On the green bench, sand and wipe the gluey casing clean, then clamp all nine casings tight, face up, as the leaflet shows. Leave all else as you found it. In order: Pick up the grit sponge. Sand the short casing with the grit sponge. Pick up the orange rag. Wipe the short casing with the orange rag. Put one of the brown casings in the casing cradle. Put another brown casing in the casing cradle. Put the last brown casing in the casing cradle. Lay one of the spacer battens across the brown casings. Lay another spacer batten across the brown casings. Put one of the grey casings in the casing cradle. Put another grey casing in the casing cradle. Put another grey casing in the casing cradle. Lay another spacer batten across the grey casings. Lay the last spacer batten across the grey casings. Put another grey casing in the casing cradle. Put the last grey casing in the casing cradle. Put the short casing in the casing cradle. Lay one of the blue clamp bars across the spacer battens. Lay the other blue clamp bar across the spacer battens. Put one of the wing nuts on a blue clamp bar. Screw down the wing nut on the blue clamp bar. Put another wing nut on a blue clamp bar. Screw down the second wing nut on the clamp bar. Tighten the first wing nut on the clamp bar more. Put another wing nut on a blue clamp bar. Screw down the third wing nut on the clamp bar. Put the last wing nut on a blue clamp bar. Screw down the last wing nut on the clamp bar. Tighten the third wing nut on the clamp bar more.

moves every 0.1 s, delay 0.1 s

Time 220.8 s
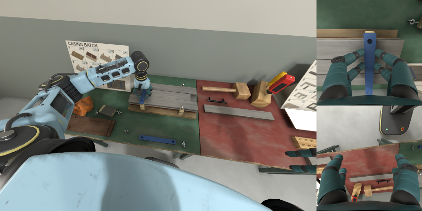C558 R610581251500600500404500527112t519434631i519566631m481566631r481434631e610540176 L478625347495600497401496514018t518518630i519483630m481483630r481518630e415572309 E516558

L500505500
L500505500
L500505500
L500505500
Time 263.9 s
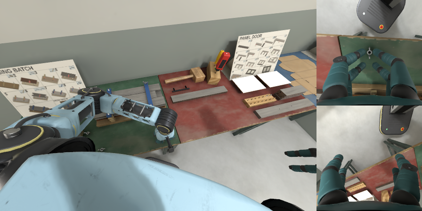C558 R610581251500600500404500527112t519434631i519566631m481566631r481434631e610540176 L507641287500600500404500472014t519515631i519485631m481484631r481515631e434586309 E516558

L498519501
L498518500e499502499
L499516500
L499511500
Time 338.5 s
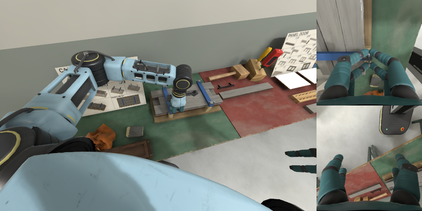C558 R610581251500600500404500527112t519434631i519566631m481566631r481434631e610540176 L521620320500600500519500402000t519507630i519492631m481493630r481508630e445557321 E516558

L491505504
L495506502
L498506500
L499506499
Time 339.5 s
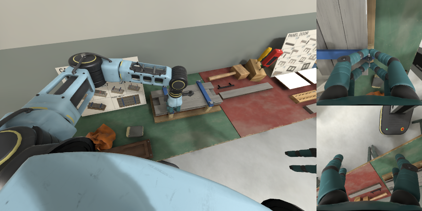C558 R610581251500600500404500527112t519434631i519566631m481566631r481434631e610540176 L519623322500600500519500402000t519507631i519492631m481493631r481508630e443559320 E516558

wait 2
Lt500495498i500510496m500509496r500491496
Lt500499499i500502499m500502499r500498499
Lt500502500i500498500m500498500r500502500
Lt500503500i500496500m500496500r500504500
Lt500504500i500495500m500495500r500504500
hold
Lt500503500i500498500r500501500
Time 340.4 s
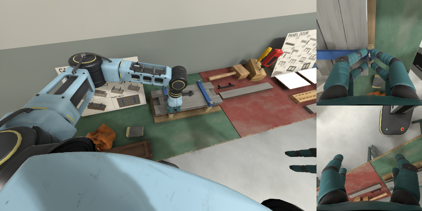C558 R610581251500600500404500527112t519434631i519566631m481566631r481434631e610540176 L519624322500600500519500402007t519511631i519488631m481489631r481512631e442559320 E516558

Li500499500m500498500r500501500
L499497499
L499491499t500501500i500499500
L499487499500500502500t500496500i500504500m500504500r500496500
L499485499498500508500
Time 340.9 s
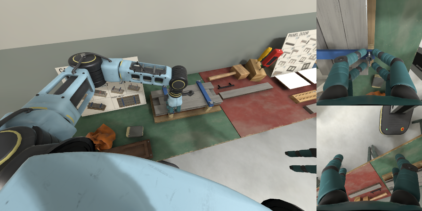C558 R610581251500600500404500527112t519434631i519566631m481566631r481434631e610540176 L519623322500600500519500402010t519513631i519487631m481487631r481513631e442558320 E516558

L496487501497500514500i500505500
L486489506497500518500t500496500i500505500m500504500r500496500
L479493509497500519500t500496500i500505500m500504500r500496500
L478494509497500519500t500496500i500505500m500504500r500496500
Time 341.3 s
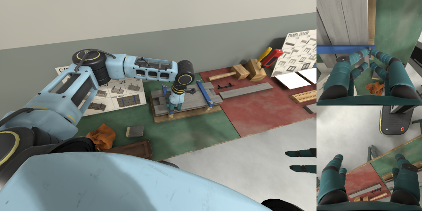C558 R610581251500600500404500527112t519434631i519566631m481566631r481434631e610540176 L517618322487599497519500402001t519509631i519491631m481491631r481509631e448556321 E516558

L485498508497500517500t500499500i500501500m500501500r500499500
L498506509498500511500t500497499i500506498m500505498r500495498
L509512509t500496498i500506497
L517512504t500495498i500508496m500507497r500493497
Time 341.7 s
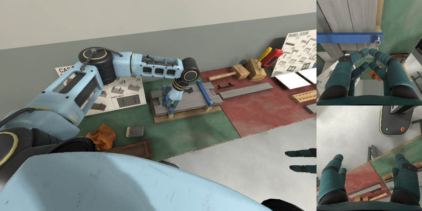C558 R610581251500600500404500527112t519434631i519566631m481566631r481434631e610540176 L512617326468594493520500402000t519507631i519493632m481493631r481507631e454555320 E516558

L519508496500499500500t500497498i500505497m500505498r500495498
L518503485501498500500t500497499i500505498
L513501476501496499500
L506500470500495499500i500505498m500504498r500496498e505500499
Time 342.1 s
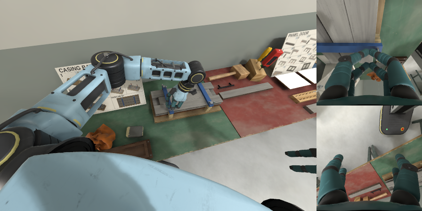C558 R610581251500600500404500527112t519434631i519566631m481566631r481434631e610540175 L518621325466594493521500402000t519506630i519493631m481494631r481506631e461557318 E516558

L498500470500495499500t500499499
L489500475500495500500t500495497i500511494m500510495r500490495
L482500483500495500500t500489494i500519489m500518490r500482490
L477500494499495500500t500486493i500524487m500521488r500479488
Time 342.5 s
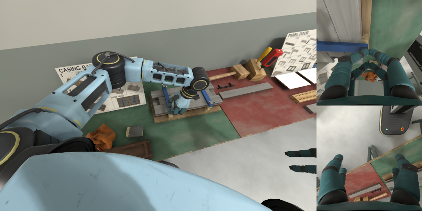C558 R610581251500600500404500527112t519434631i519566631m481566631r481434631e609540175 L518621316467594492526501404000t519506630i519493631m481494630r481506630e460557319 E516558

L476500505499494500500i500522488
L478500516499494500500
L483500524500494501500
L491501529500494501500t500488494i500518490m500518490r500482490
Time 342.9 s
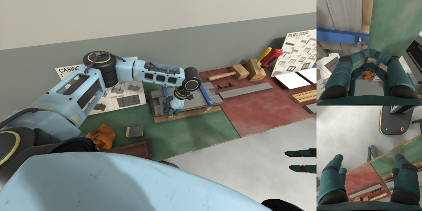C558 R610581251500600500404500527112t519434631i519566631m481566631r481434631e610540176 L512621316468594489532500405000t519505630i519495630m481495630r481505630e453557320 E516558

L500501529500494500500t500495498i500509496m500508496r500492496
L510500522500495500500t500500499i500502499m500502499r500498499
L517499512501495500500t500497498i500506496m500508496r500492496
L522500501501495500500t500490495i500514492m500515492r500485492
